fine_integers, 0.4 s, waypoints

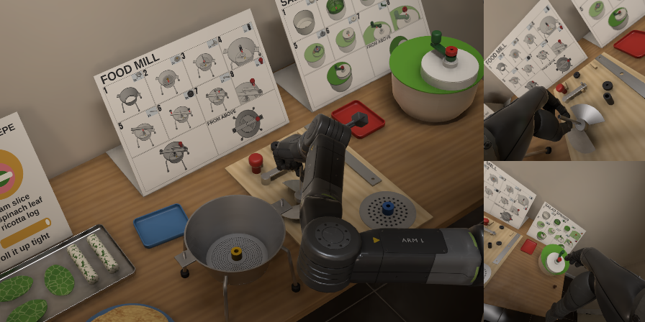R 436 -10 442, 0 0 -100, 100 0 0, 96, tips 15 -12 123, 21 106 124, 4 106 125, -13 107 122, -28 104 102. L 533 393 106, 0 0 -100, -98 -20 0, 0, tips 15 -37 124, 18 -54 125, 6 -45 63, -10 -43 56, -22 -42 51. Base. Camera -566 945 1350, 67 -26 -70, -41 -91 -6
43622,-971,44232,22203,22217,-41,9600,1497,-1197,12309,2111,10565,12424,395,10618,12530,-1254,10668,12163,-2815,10436,10223,53311,39266,10647,-24291,19875,-3,0,1547,-3676,12406,1761,-5446,12533,620,-4490,6304,-982,-4269,5563,-2201,-4196,5088,0,0,0

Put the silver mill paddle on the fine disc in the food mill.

43611,-958,44235,22198,22212,-29,9600,1493,-1193,12310,2112,10562,12425,393,10616,12531,-1256,10666,12164,-2816,10434,10224,53388,39233,14913,-24292,19879,5,0,1845,-4975,12007,1891,-4196,12048,619,-4464,6317,-1027,-4267,5550,-2165,-4197,5091,-13,0,1
